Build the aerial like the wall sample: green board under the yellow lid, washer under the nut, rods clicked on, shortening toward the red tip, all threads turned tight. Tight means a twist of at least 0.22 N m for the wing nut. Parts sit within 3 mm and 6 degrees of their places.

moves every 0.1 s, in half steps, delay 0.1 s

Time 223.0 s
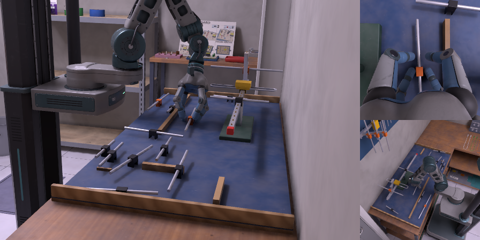C516 R512591586490586450443537574041t500470658i530500658m500530657r469500657e483475620

R500468502498518489500t500501500i499500500
R499472504496534481500t500504498i494500498m500495498r505500498
R499478504494550470500t500502500i498500500m500498500r503500500
R499486504493564464500t500502499i496500499m500496499r504500499
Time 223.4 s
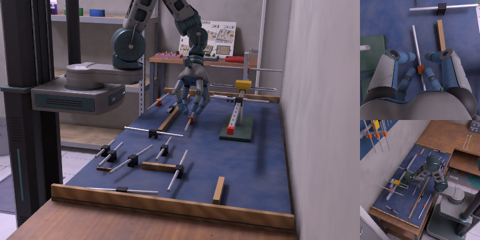C516 R512585587490586450462543582037t500472657i527500657m500528656r471500657e478473620

R501492504494570460500t500504499i493500498m500493498r507500498
R501496504492570460500t500501500i499500500m500499500r501500500
R501498504492572460500t500498501i503500501m500503501r498500501
R501498504498572459500m500504502
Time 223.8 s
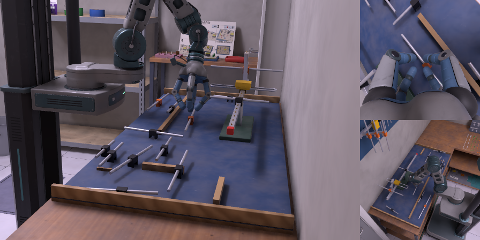C516 R512583588490586450527551582033t500474657i525500656m500525656r474500656e476472622

R502500502502572458500
R500502500508574461500
R502502500512574462500
R502502498516576462500
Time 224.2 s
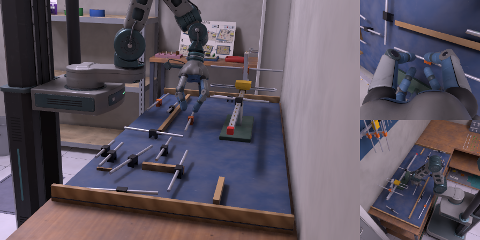C516 R512583589491590458573535558037t500472657i527500657m500528657r472500657e474471621

R502502498519576465500
R502502498518578469500
R502500498518580473500
R500500500515580476500
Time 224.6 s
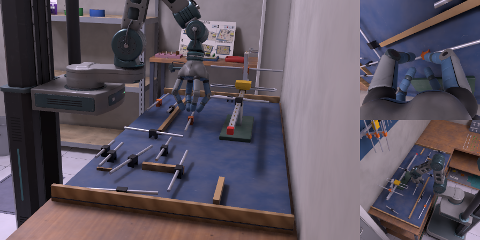C516 R513584589495597475600506502037t500472657i527500657m500528658r472500657e468470617

R500502500515580478500
R500502500514582482500
R500502500513580484500
R500504502515572487500
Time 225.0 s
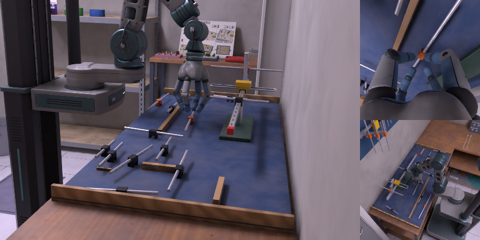C516 R513585589497599486587496452037t500472657i527500657m500528658r472500657e467470616

R500506502516562491500
R500506500515544495500
R500506498513526496500
R498504500509512498500
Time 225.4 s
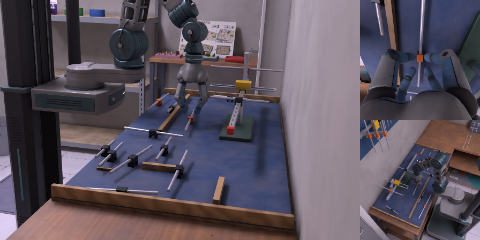C516 R513586590499600498560499420037t500472657i527500657m500528658r472500657e467470613

hold
R500500500
hold
R500502500
R500510500
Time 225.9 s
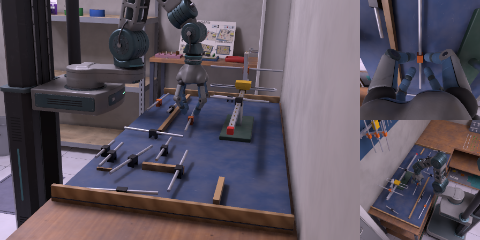C516 R513586590500600500559500419037t500472657i527500657m500528658r472500657e467470612

R500518502
R502524500
R502528500
R500524500
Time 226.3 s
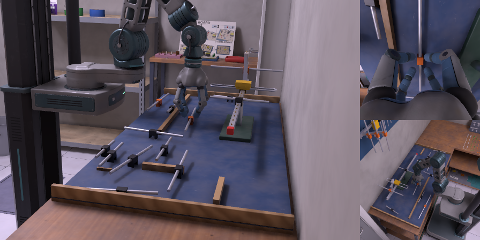C516 R513590590500600500559500419037t500472657i527500657m500528658r472500657e471471610

R500516500
R500508500
hold
hold
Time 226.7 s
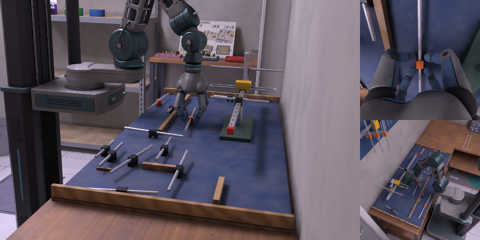C516 R513594590500600500559500419037t500472657i527500657m500528658r472500657e473471609

Rt500504500i496500500m500495500r504500500
hold
Rt500505500i496500500m500495500r504500500
Rt500505500i496500500m500495500r504500500
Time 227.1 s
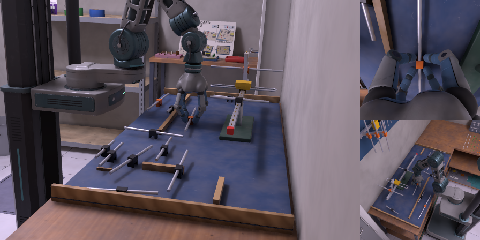C516 R513593590500600500559500419030t500475657i524500657m500524658r475500657e473471609

Rt500505500i496500500m500495500r504500500
Rt500499500i498500500m500499500r499500500
Rt500503498i496500498m500495497r504500498
Rt500506497i491500496m500490495r509500496
Rt500508496i490500495m500489494r511500495
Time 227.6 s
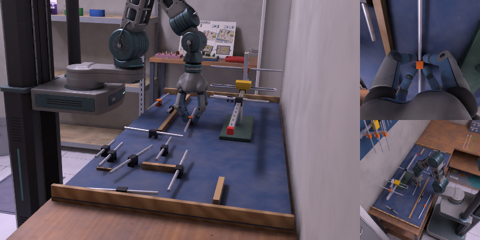C516 R513593590500600500559500419026t500477657i522500657m500522658r477500657e473471609

Rt500507497m500490495r510500496
hold
Rm500490496
hold
R500498500t500507497m500489495r510500495
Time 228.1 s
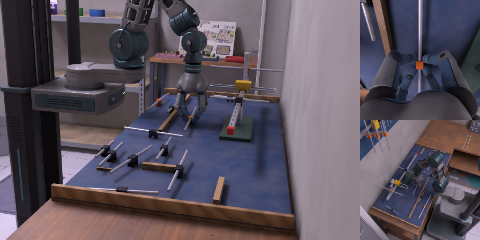C516 R513593590500600500559500419024t500478657i521500657m500521657r478500657e473471609

R500486500500498500500i490500495r511500495
R502470502m500488495
R505442513500492500500
R513420527500484500500
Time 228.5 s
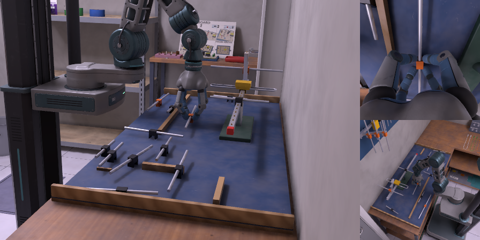C516 R513589591500600500560500420024t500478657i521500657m500521657r478500657e468470612

R520404543500474500500
R528396553500468500500
R535394560500464500500
R542398564502460502500e486500528
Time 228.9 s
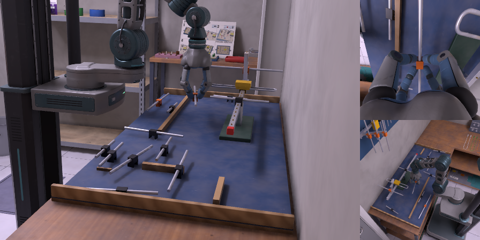C516 R517571598501600500572499431024t500478657i521500657m500521657r478500657e458469619

R550406567502456502500e506500520
R556412568500456502500
R562418569500454502500
R568424569502450500500
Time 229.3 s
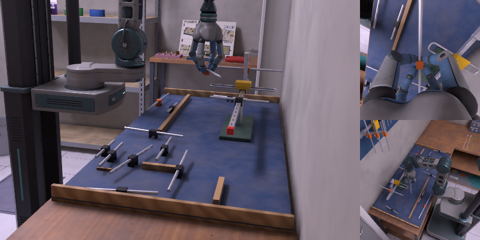C516 R529548614500600499591499459024t500478657i521500657m500521657r478500657e460469624

R574434568502446500500
R579442563500444500500
R584452560500440500500
R587466554500434500500
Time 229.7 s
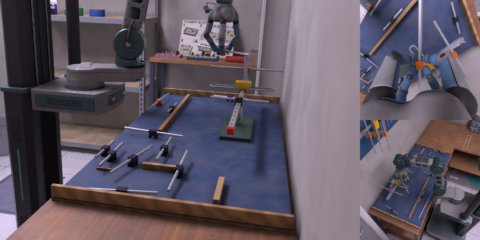C516 R545534628500600500600500498024t500478657i521500657m500521657r478500657e475471626

R585486542500432500500
R580508530500434498500
R563534521500448498500
R544548513502462498500
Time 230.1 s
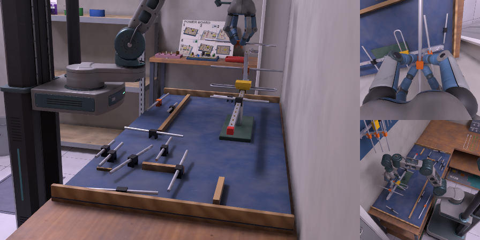C516 R560531635500600499592501539024t500478657i521500657m500521657r478500657e489478627

R523546507500478498500
R510536502
R502520500
R500506500500500500500
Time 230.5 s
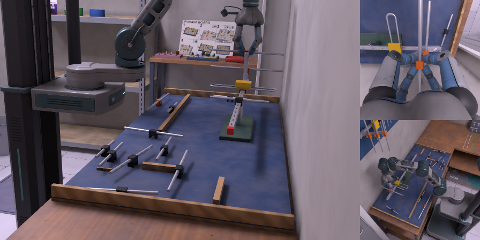C516 R566540637500600500584500555024t500478657i521500657m500521657r478500657e495481628

hold
hold
R500500500
R501504496
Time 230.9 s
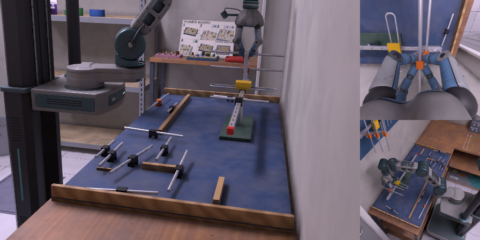C516 R566541637500600500583500555024t500478657i521500657m500521657r478500657e495481628

R500506492
R500506490
R500506492
R501510494
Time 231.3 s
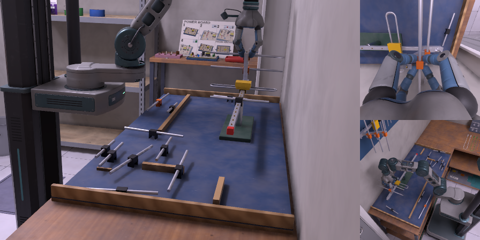C516 R566542636500600500584500555024t500478657i521500657m500521657r478500657e495481627

R501512496
R500512500
R500510502
R500510502
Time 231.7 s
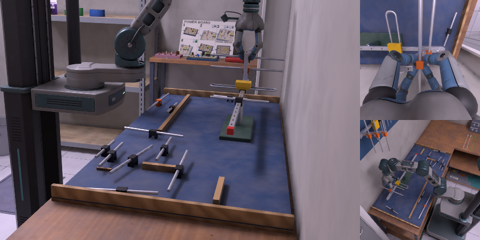C516 R566545635500600500584500555024t500478657i521500657m500521657r478500657e495481627

R500512500
R500512500
R500512500
R500516500500500500500i490499496m499488495r511499495
